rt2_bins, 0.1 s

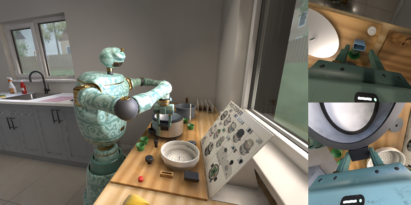R 479 -93 136, 0 0 -100, 100 -1 0, 55. L 387 445 98, 0 0 -100, 1 100 0, 58. Base. Camera 615 -840 457, -24 94 -24, 97 24 -3

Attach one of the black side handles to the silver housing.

0 128 128 128 127 128 128 98 128 128 128 128 128 128 120 128 128 128
